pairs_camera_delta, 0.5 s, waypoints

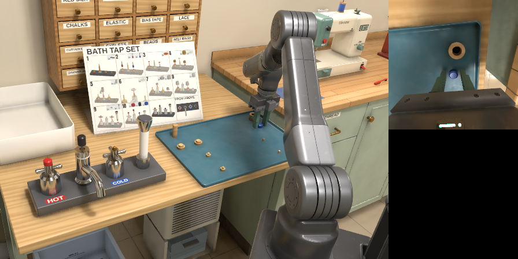R 252 -22 1543, -10 86 51, 85 -19 49, 35. Camera 760, 9 -86 -51

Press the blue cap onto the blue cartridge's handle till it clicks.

position x=+0 y=-1 z=+0 rotation rx=+0.0 ry=+0.1 rz=+0.1 grip=-35
